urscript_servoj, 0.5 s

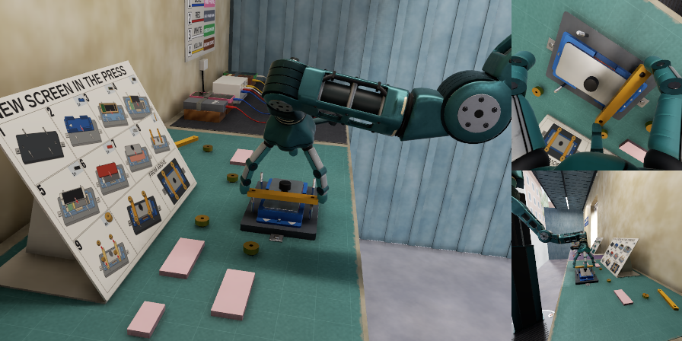R joints -63 31 67 -55 -94 -99, 406 365 75, 22 -12 -97, -88 41 -25, 148, tips 0 -95 146, 69 40 152, -76 44 149. Torso joints 768. Base. Camera -340 639 408, 89 -25 -37, -25 -97 5
servoj([-1.1025, 0.5455, 1.1752, -0.9541, -1.6393, -1.7223])
rq_move(0)
set_thumb([0.000, -0.095, 0.146])
set_index([0.069, 0.040, 0.152])
set_middle([-0.076, 0.044, 0.149])
set_torso([0.768])
set_base([0.000, 0.000, 0.0000])

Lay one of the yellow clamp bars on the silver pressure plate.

servoj([-1.1011, 0.5423, 1.1359, -0.9496, -1.6122, -1.6892])
rq_move(7)
set_thumb([0.000, -0.094, 0.146])
set_index([0.056, 0.032, 0.156])
set_middle([-0.064, 0.037, 0.154])
set_base([0.000, 0.000, 0.0001])
